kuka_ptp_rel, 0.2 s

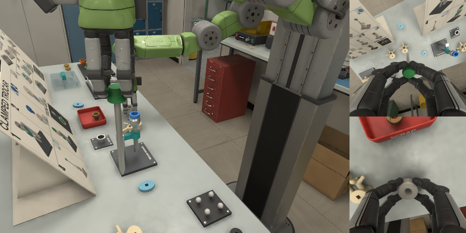R joints 15 -15 65 41 145 109 -125, 482 -305 887, 0 0 -100, -26 -97 0, 18, tips 19 -16 146, 18 17 146, -18 18 146, -18 -18 146. L joints 1 54 46 14 64 -152 127, 673 205 1227, 0 0 -100, -43 -90 0, 1, tips 19 9 145, 18 -7 145, -18 -5 145, -18 6 146. Torso joints 833. Base. Camera 770 550 1389, -44 -74 -52, -87 49 4

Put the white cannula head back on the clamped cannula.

R: PTP_REL {A1 -0.37, A2 -2.15, A3 6.04, A4 0.02, A5 -2.96, A6 5.73, A7 -8.80}
R: GRIP(2.9)
R: SET_thumb({thumb_x -0.2, thumb_y 1.1, thumb_z -0.3})
R: SET_index({index_x 0.0, index_y -2.1, index_z -1.4})
R: SET_middle({middle_x 0.0, middle_y -2.4, middle_z -1.5})
R: SET_ring({ring_x 0.0, ring_y 1.9, ring_z -0.8})
L: GRIP(0.0)
